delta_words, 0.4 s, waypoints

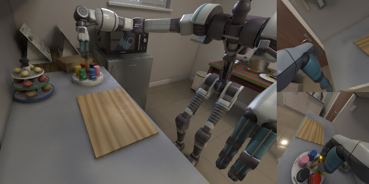R -322 302 906, 0 100 1, 19 1 -98, 32, tips 21 29 154, 30 83 155, 6 79 156. L 246 232 186, 0 100 0, 79 0 62, 119, tips 22 14 152, 30 -130 154, 6 -130 154. Base. Camera 1311, 5 53 85, 100 -10 0

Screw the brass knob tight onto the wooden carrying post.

R right 1 up 1 near 1 tipnear 1 cw 41 close 18t502518496i500489498m500494497 L right 0 B500500500
